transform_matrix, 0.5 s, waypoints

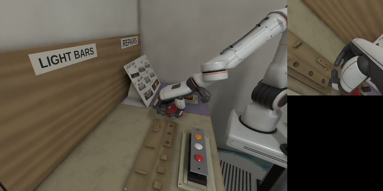R 455 334 81, 13 -11 -99, 96 27 9, 3, tips 24 49 154, 25 85 157, 9 62 105, -14 57 94, -30 56 85. Base. Camera 239 851 471, 50 -74 -45, -83 -56 0
matrix: -0.254 0.959 0.129 0.455 0.957 0.268 -0.113 0.334 -0.142 0.094 -0.985 0.081; gripper: 0.003; thumb: 0.024 0.049 0.154; index: 0.025 0.085 0.157; middle: 0.009 0.062 0.105; ring: -0.014 0.057 0.094; little: -0.030 0.056 0.085
base: 0.000 0.000 0.000

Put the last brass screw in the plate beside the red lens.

matrix: -0.253 0.958 0.135 0.483 0.959 0.267 -0.099 0.334 -0.131 0.104 -0.986 0.043; ring: -0.014 0.057 0.093
